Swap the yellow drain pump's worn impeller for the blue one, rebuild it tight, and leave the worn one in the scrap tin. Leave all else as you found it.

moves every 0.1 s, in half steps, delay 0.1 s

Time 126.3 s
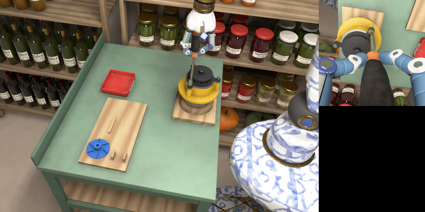C547 R535639441498600502406498534019t500485646i517510646m485509646e596558388

R500502503501376498500t502511495
R497502503501376498500t502511495
R497502503501376498500t502511495
R499502502500374500500t502511495
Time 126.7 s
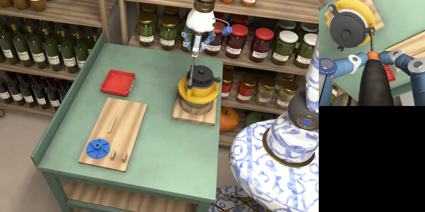C547 R534639442498600500414498449019t500485646i517510646m485509646e595558389

R497502500500374500500t502511495
R497502500501376498500t502511495
R497502500501376498500t502511495
R498502499501374498500t502511495
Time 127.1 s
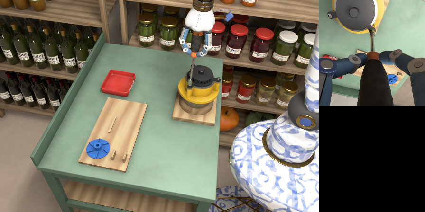C547 R534639442499600498486498401019t500485646i517510646m485509646e594559390

R498502499500382500500t502511495
R500500500500424500500t502511495
Rt502511495
Rt502511494
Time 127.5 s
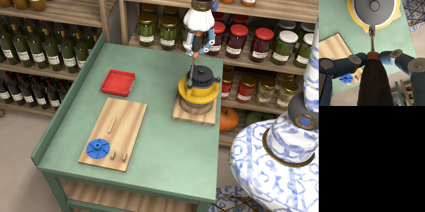C547 R534639442500600497541498409019t500485646i517510646m485509646e593559391

Rt502511494
R498498499t502510494
R498478499t502510495i475490486m525492486
R495456496t502510495
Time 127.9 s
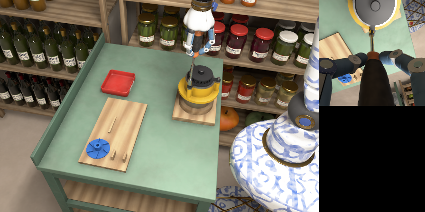C547 R534637442500600497541498409019t500485645i517510646m485509646e594559390

R471444479506508499500t502509495i476491486
R442448458513518497500t502509496
R419472442518526497500t502509496i476491487
R405496433521530496500t502509496m524493487
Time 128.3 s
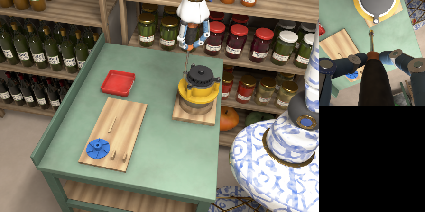C547 R523628434502600506530505405019t500485645i517510646m485509646e592559389

R403514432524530499500t502509496
R405524433524528502500t502509496e441516503
R411538435527528501500t502509496
R419552442530526501500t502509496
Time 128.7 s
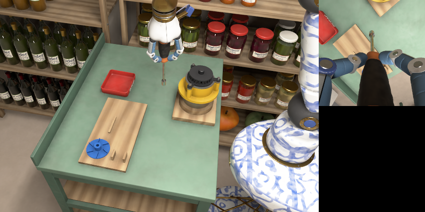C547 R503633421506597524510523403019t500485646i517510646m485509647e579563389

R428568446533522501500t502509496
R437580454534518502500t502509496
R446590461536516501500t502509496
R452596464536514501500t502509496
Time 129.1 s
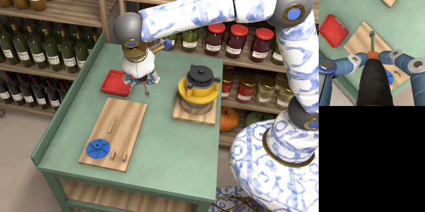C547 R490649411511588546497547412019t500485646i517510646m485509647e561571384

R454598465536512501500t502509496
R455598466536512501500t502509496
R457600468537510502500t502509496
R460604470534508502500t502509495
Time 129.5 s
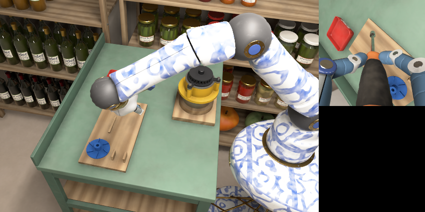C547 R480669405516573566490568428019t500485646i517510646m485509647e542587373

R469612478526506503500t502509495
R479620488517504504500t502509495
R491622495509502502500t502509496
R498616499t502509496
